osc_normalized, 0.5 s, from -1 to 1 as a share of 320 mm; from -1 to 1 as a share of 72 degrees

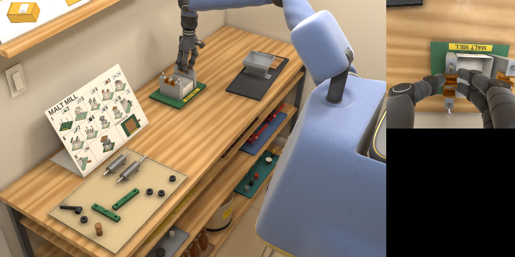R 886 -610 123, 2 2 -100, 5 100 2, 20, tips 0 -21 176, 15 21 178, -15 21 178. Base. Camera -146 1031 1297, 41 -67 -63, -85 -53 1

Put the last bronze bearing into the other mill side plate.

[0.000, -0.003, -0.032, 0.000, 0.000, 0.000, 0.93, 0.000, 0.000, 0.000, 0.000, 0.000, 0.000, 0.000, 0.000, 0.000, 0.000, 0.000, 0.000]
